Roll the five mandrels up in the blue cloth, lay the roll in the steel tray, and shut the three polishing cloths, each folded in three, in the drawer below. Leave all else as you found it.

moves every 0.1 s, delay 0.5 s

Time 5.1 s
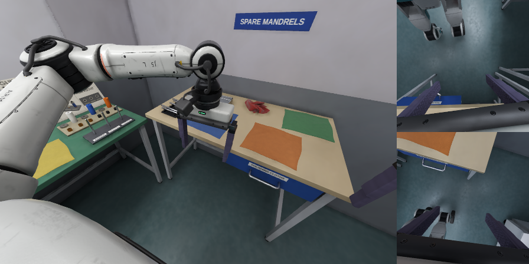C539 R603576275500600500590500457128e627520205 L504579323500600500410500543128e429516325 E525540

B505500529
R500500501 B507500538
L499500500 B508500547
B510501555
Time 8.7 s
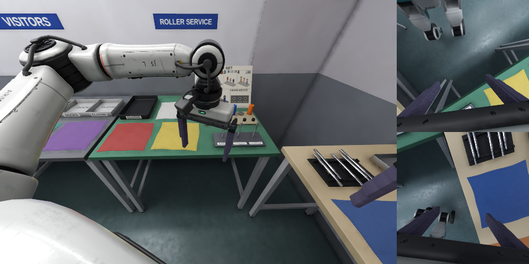C539 R603575275500600500590500457128e627520205 L504579324500600500410500543128e429516325 E525540

B550500500
B542500500
B533500500
B523500501
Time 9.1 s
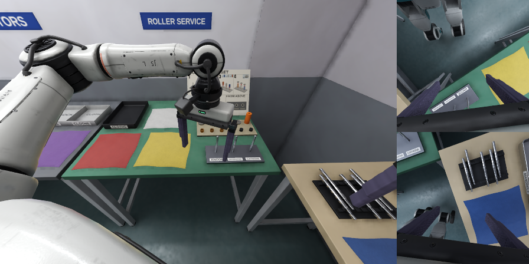C540 R603575275500600500590500457128e627520205 L504579323500600500410500543128e429516325 E525540

B513500501
B505500499
B501500493
B501500485
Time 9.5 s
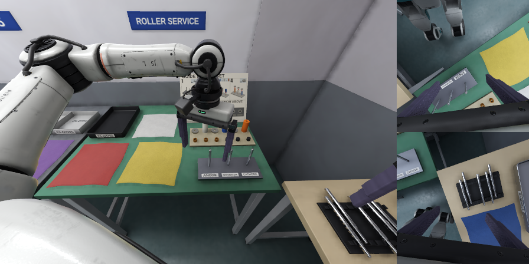C540 R603575275500600500590500457128e627520204 L504579323500600500410500543128e429516325 E525540

B503500476
R501500500 L501500500 B506500468
B507500460
L501500500 B508500452
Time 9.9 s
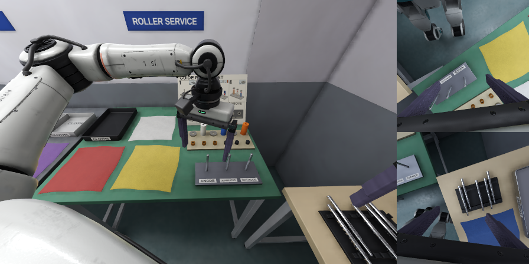C539 R603575275500600500590500457128e627520206 L504579324500600500410500543128e429516325 E525540

R500500499 B509499445
L501500500 B509499440
B510499435
R501500499 B511500429
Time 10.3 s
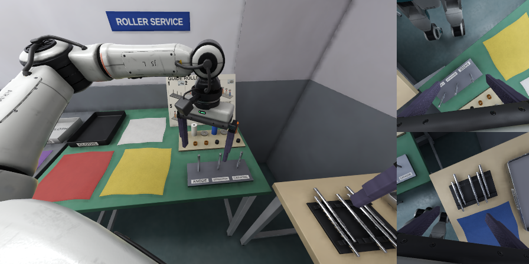C540 R603575275500600500590500457128e627520207 L505579323500600500410500543128e427516323 E525540

B511500425
B512499423
B512499421
B512499420
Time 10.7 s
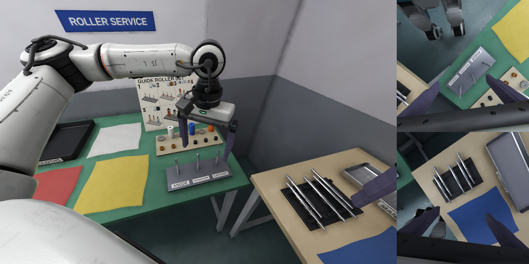C539 R603575275500600500590500457128e627520204 L505579323500600500410500543128e430516325 E525540

B512499420
B512499421
B512499422
B512499425
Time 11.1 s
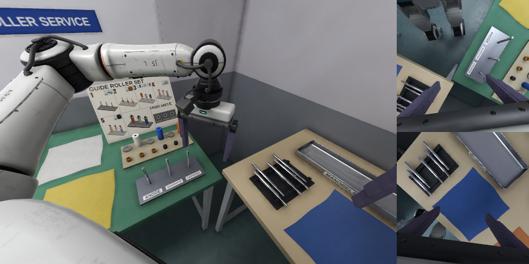C540 R603575275500600500590500457128e627520208 L505579323500600500410500543128e426516322 E525540

B511499429
B510500434
B509500440
R499500500 B508500446
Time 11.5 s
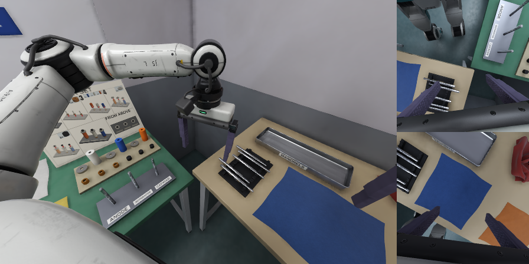C539 R603575275500600500590500457128e627520204 L505579323500600500410500543128e430516325 E525540

B507499452
B506499460
B505500468
R499500501 L499500500 B504500476
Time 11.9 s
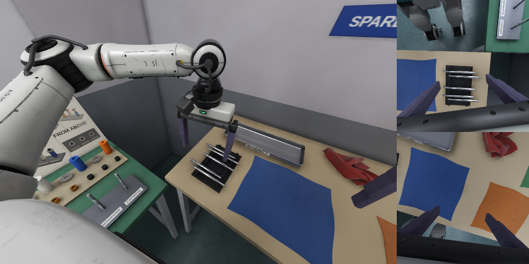C539 R603575275500600501590500457128e627520204 L505579323500600500410500543128e430516325 E525540

B503500484
R500500501 L499500500 B501500493
hold
R499499500
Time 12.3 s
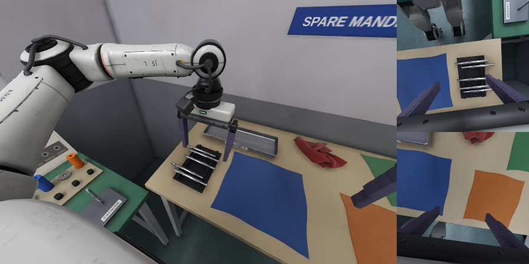C539 R603575275500600500590500457128e627520205 L505579323500600500410500543128e429516324 E525540

hold
hold
L497502499500493500460
L493504498500485500460
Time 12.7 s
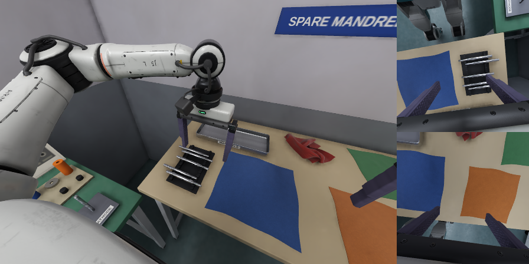C539 R603575275500600500590500457128e627520205 L504579323500600500410500543128e430516325 E525540

L492504498500483500460
L492504498500483500500
L492505498500483500460
L492505498500484500460
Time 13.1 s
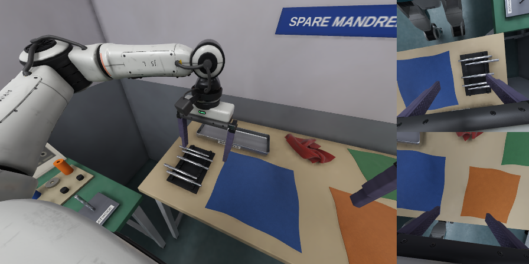C539 R603575275500600500590500457128e627520205 L504579323500600500408500539128e429516325 E525540

L492504498500484500460
L492504498500483500465
L492505498500483500500
L492505498500483500500e493498497
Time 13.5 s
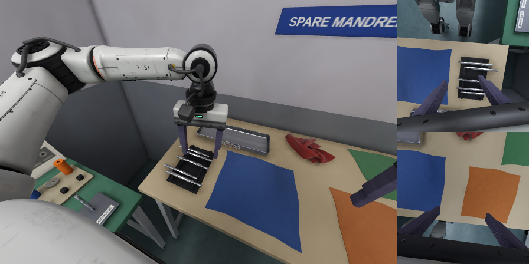C539 R603575275500600500590500457128e627520205 L500581322500600500401500513088e425516324 E525540

L492504498499483500500e493497497
L492504498499484500500
L492505497500484500500
L492505497500483500500
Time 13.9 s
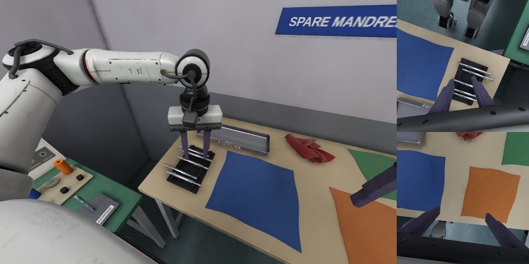C539 R603575275500600500590500457128e627520205 L497583321500600500401500487048e422517324 E525540

L492504498500483500500
L493504498500483500500
L493504498500483500500
L492504498500484500500
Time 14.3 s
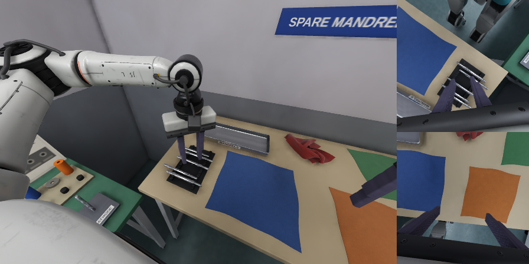C539 R603575275500600500590500457128e627520205 L493586320500600500409500459040e418517322 E525540

L492505498500484500500
L492505498500483500500
L492505498500483501500
L492504498500484501500e494499497
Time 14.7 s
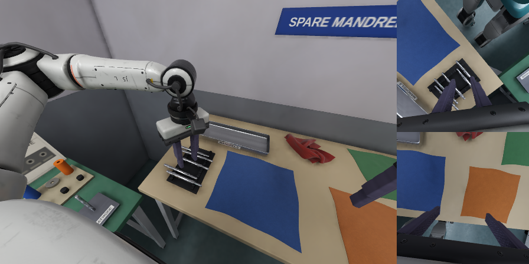C539 R603575275500600500590500457128e627520205 L490587319500600500421500439040e415518321 E525540

L492504498500484500500e493499496
L493504498500484500500e491499496
L496502499500490500500
hold
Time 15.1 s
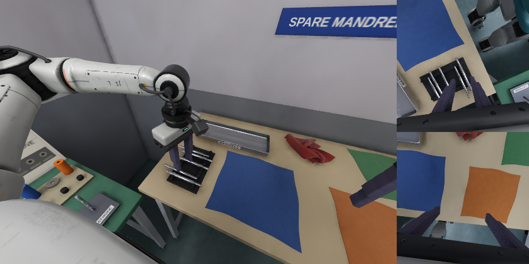C539 R603575275500600500590500457128e627520205 L486589319500600500439500421040e411519320 E525540

hold
L489509510500500500486
L478518520
L474522523
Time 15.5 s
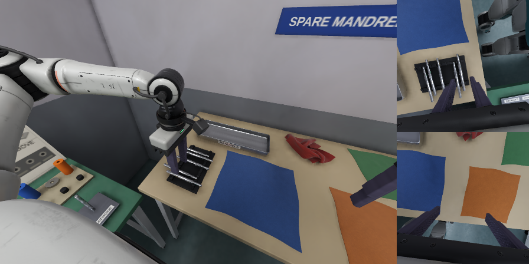C539 R603575275500600500590500457128e627520205 L484590318500600500457500410040e409518319 E525540

L475521523
L475520523500500500500
L476520521
L485517513
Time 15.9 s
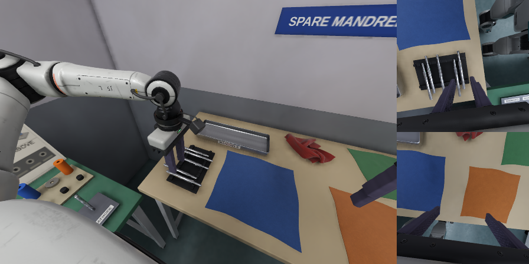C539 R603575275500600500590500457128e627520205 L479594322500600500457500410030e404521317 E525540

L496512505
hold
L501501500
L500500499
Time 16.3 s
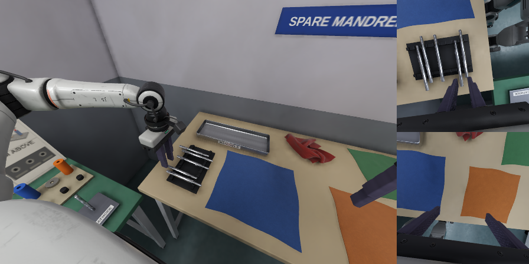C539 R603575275500600500590500457128e627520205 L468604332500600499457500410026e396527313 E525540

hold
L500501500
L500506501
L500511501
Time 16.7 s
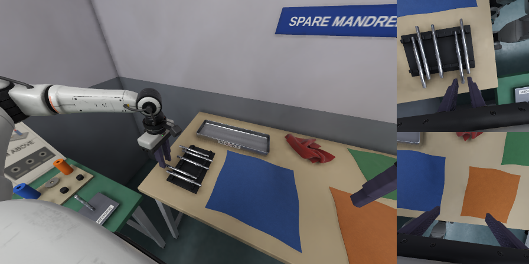C539 R603575275500600500590500457128e627520205 L467607333500600500457500410026e395528313 E525540

L500511500
L500509500
hold
hold
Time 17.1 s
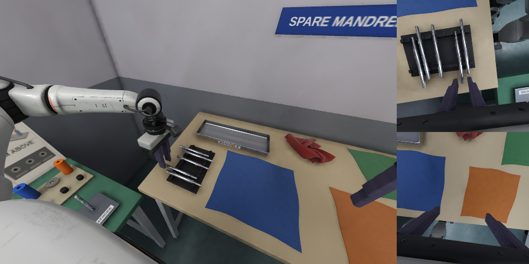C539 R603575275500600500590500457128e627520205 L467608334500600500457500410026e395529313 E525540

L500500500500499500474
hold
L500500500500500500500
hold
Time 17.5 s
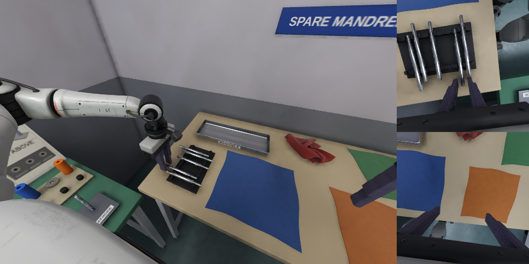C539 R603575275500600500590500457128e627520205 L467612334500600500457500410026e396530313 E525540

hold
hold
hold
hold
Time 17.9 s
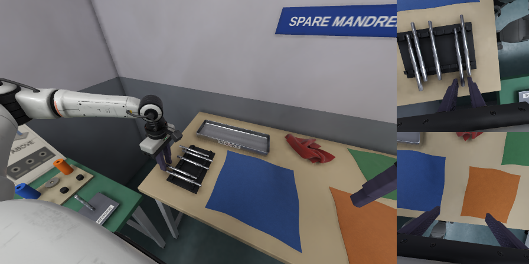C539 R603575275500600500590500457128e627520205 L467612334500600500458500409011e396530313 E525540

hold
L501495500e500496500
L501489500e499493499
L504481500
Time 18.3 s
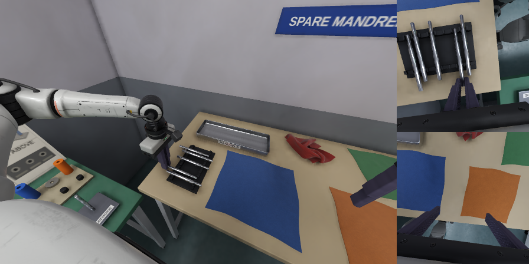C539 R603575275500600500590500457128e627520205 L467612334500600500458500409011e396530313 E525540

L508476500
L518481498
L527490496
L531494494
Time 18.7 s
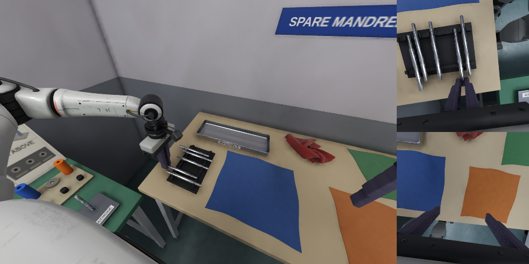C539 R603575275500600500590500457128e627520205 L467609333500600500458500409011e396529313 E525540

L529494494500500499500
L518496496
hold
hold
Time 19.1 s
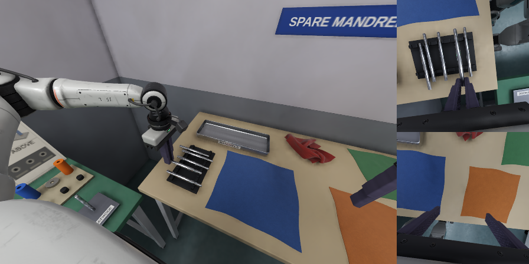C539 R603575275500600500590500457128e627520205 L476602332499600500458500409011e402525317 E525540

hold
L520501495e521494508
L541502490
L549501488
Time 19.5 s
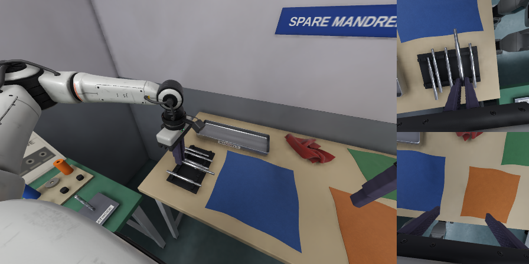C539 R603575275500600500590500457128e627520205 L483600331500600500458500409011e409524320 E525540

L548501488
L547502488500499499500
L548502488
L547507489e548499502
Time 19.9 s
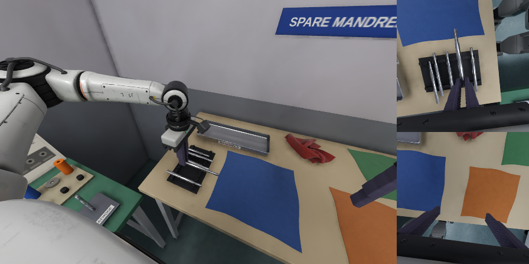C539 R603575275500600500590500457128e627520205 L491601329500600500458500409011e417522323 E525540

L545512490e545504500
L544513491e545508497
L543514491
L533518493
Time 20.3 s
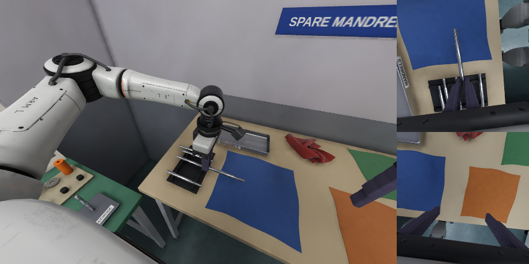C539 R603575275500600500590500457128e627520205 L512602323500600500459500409011e439522328 E525540

L520521495
L508517498
L503509499
L500503500
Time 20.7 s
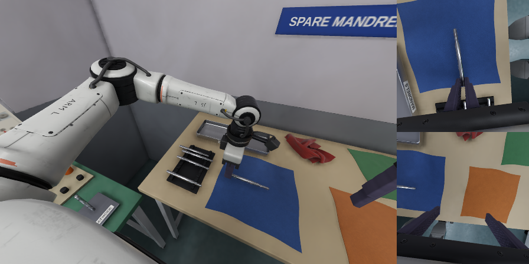C539 R603575275500600500590500457128e627520205 L532607319499600500459500409011e459524326 E525540

hold
hold
hold
L500500500
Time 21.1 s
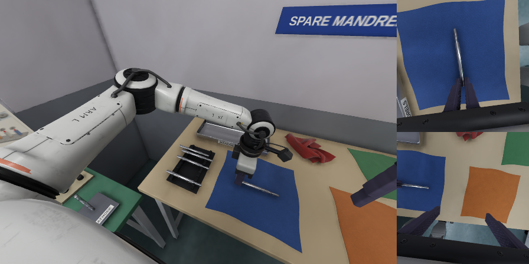C539 R603575275500600500590500457128e627520205 L538615317500600500459500409011e465529325 E525540

L500502500
L500503500500499500500
L500502500
hold
L500500500
hold
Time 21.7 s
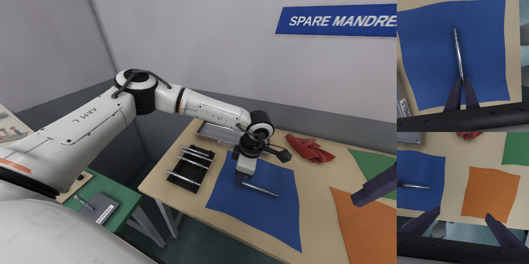C539 R603575275500600500590500457128e627520205 L538615317500600500459500409011e465529325 E525540

L500500500500500500510
L500500500500500500506
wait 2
L500499500
L500494500
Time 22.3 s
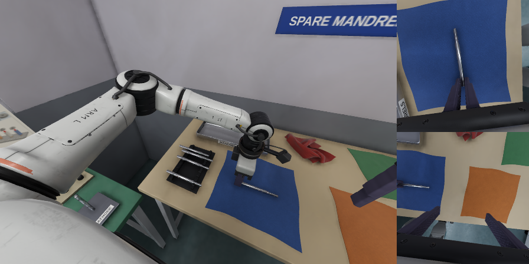C539 R603575275500600500590500457128e627520205 L538616317500600500460500409011e465529325 E525540

L499488500
L488478501
L478472502
L483481502
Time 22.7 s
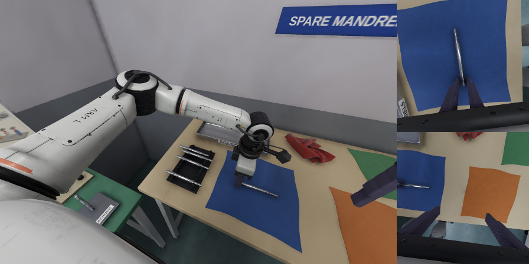C539 R603575275500600500590500457128e627520205 L538616317500600500460500409017e465529325 E525540

L494494501
hold
hold
L486497500500501501509
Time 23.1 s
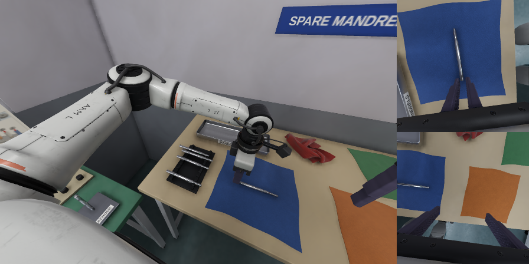C539 R603575275500600500590500457128e627520205 L532606318501600500460501409017e459524326 E525540

L471494500
L466492500
L466492500
L467492500499501501500
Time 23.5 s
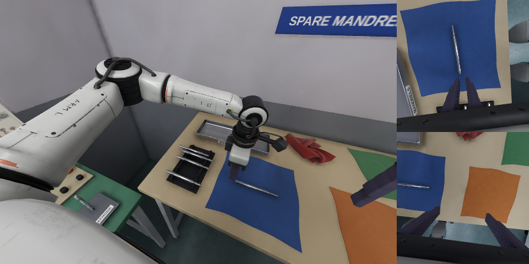C539 R603575275500600500590500457128e627520205 L531605318500600500459500409017e458523326 E525540

L467493500
L466498500e467496497
L466502501
L467503501
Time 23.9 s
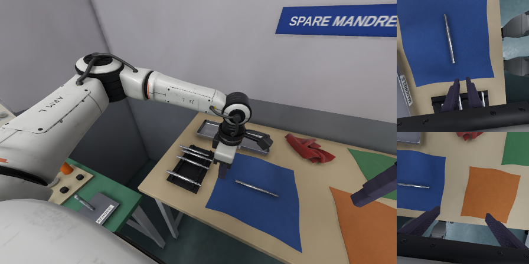C539 R603575275500600500590500457128e627520205 L516602318500600500459500409026e444521327 E525540

L467503500
L467503500
L468504501
L476510503
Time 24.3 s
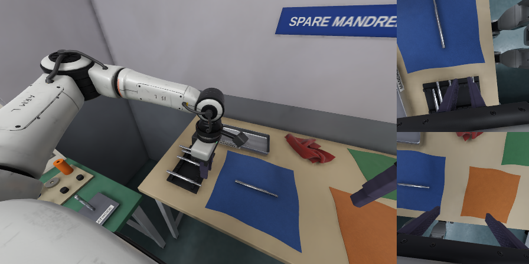C539 R603575275500600500590500457128e627520205 L501602319500600500458500409026e429521326 E525540

L485516504
L493517503
L498515501
L500512500
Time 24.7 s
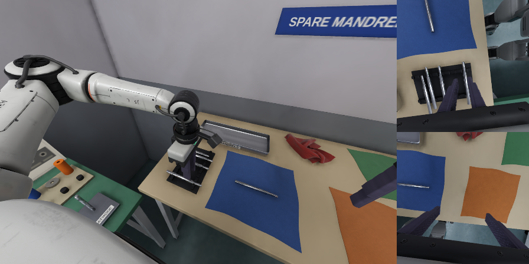C539 R603575275500600500590500457128e627520205 L487603319500600500458500409026e415523323 E525540

L500508500
L500504500
hold
hold
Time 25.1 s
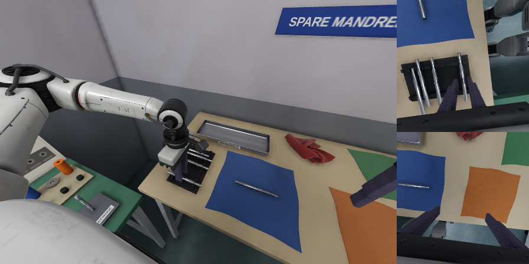C539 R603575275500600500590500457128e627520205 L484610320499600499458499409026e411527322 E525540

L500500500500500500474
hold
hold
hold
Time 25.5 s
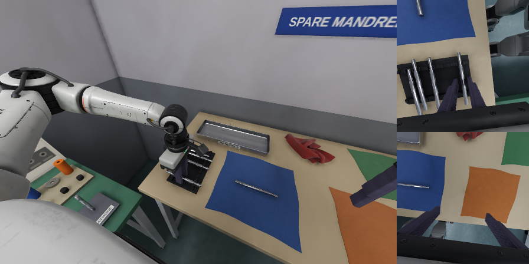C539 R603575275500600500590500457128e627520205 L484612320499600500458499409026e411528322 E525540

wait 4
L500495500
L500489500e500492499
L502482499
L505479499
L517484499
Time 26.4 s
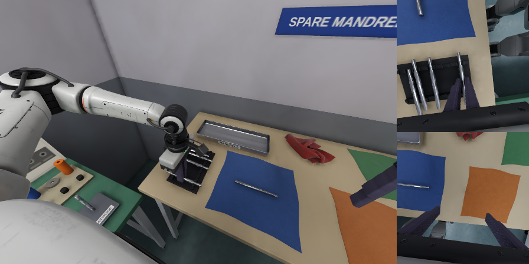C539 R603575275500600500590500457128e627520205 L484612320499600500458499409011e411528322 E525540

L531491500
L537496500
L537497500501499499500
L536496500e534495506
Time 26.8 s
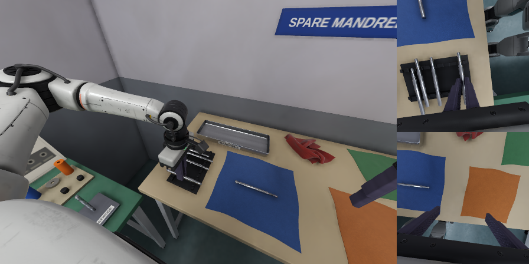C539 R603576275500600500590500457128e627520205 L485606320499600500458499409011e412524322 E525540

L537496500e535494504
L537496500500500499500
L537496500
L536501499
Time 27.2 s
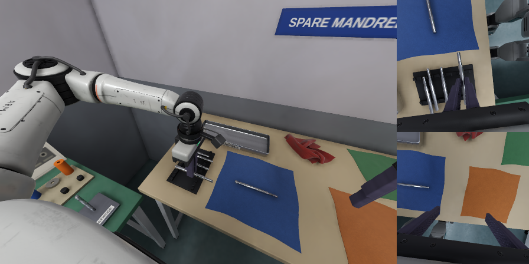C539 R603576275500600500590500457128e627520205 L498603319499600499458499409011e427523326 E525540

L536506499
L536508500
L536507500
L536507500
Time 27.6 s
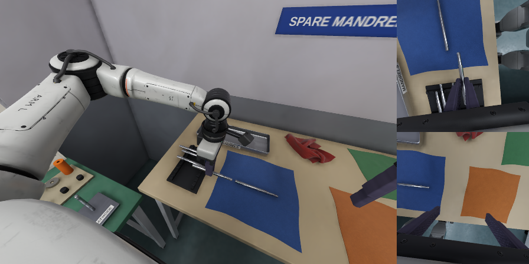C539 R603575275500600500590500457128e627520205 L514601319499600500459500409011e443520327 E525540

L536507500
L536508500
L535509500
L528512497
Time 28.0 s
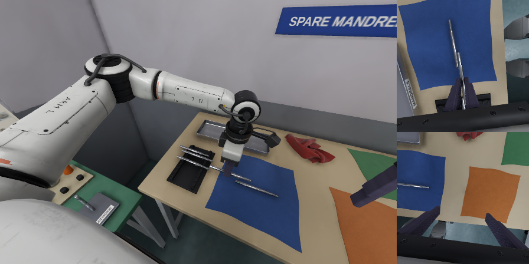C539 R603575275500600500590500457128e627520205 L530603319499600500459499409011e459523326 E525540

L518516495
L508516497
L502514499
L500510500
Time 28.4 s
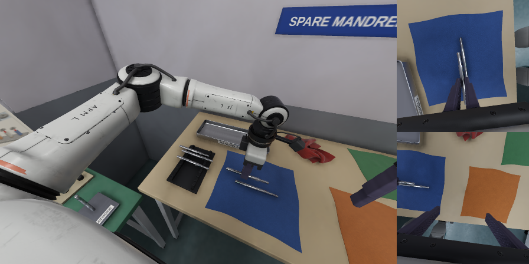C539 R603575275500600500590500457128e627520205 L546607319499600500459499409011e474528321 E525540

L500507500
hold
hold
hold
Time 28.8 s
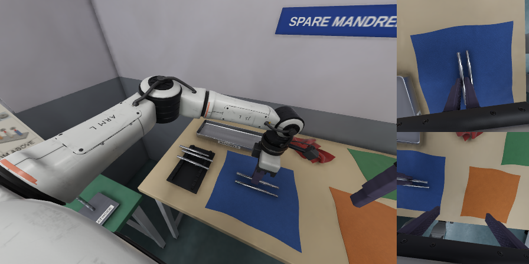C539 R603575275500600500590500457128e627520205 L553614317500600500459500409011e479532319 E525540

L500500500500500500510
L500500500500500500505
hold
hold
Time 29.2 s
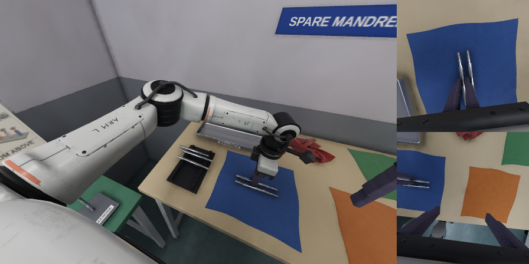C539 R603575275500600500590500457128e627520205 L553616317500600500459500409011e480533319 E525540

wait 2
L500496500500499500500
L500488500
L494478503
L483471508e479481508
L481475509e478483508
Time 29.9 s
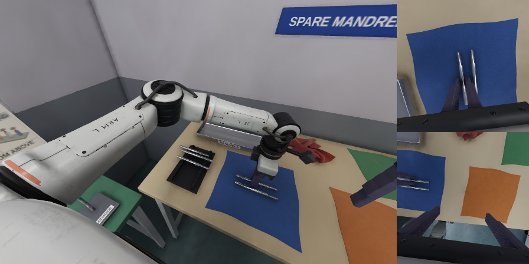C539 R603575275500600500590500457128e627520205 L553616317500600500459500409016e480533319 E525540

L490488504e490491503
hold
hold
L500500500
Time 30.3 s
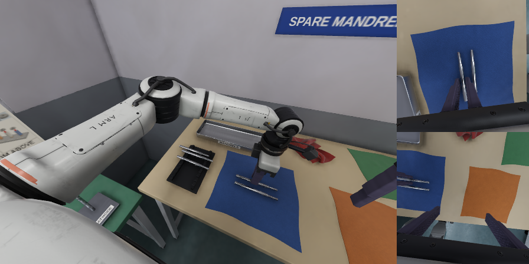C539 R603575275500600500590500457128e627520205 L551609318500600500459500409016e475528321 E525540

L490499503500500500510
L474497508
L463495512499501500500
L460494513
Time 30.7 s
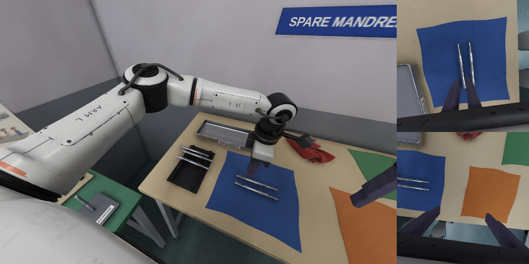C539 R603575275500600500590500457128e627520205 L547604320500600500459500409016e473525322 E525540

L461494512500501500500
L461494512500501500500
L461496512500501501500
L461500512
